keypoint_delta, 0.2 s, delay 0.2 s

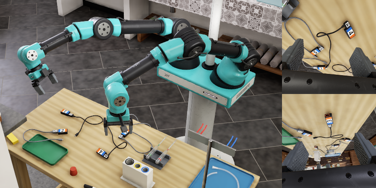R -461 1219 1633, 45 86 -23, 46 -1 89, 94. L -94 1207 1304, 0 100 0, -99 0 -11, 94. Camera 1362, 0 61 79, 100 0 0

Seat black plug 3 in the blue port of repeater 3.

done
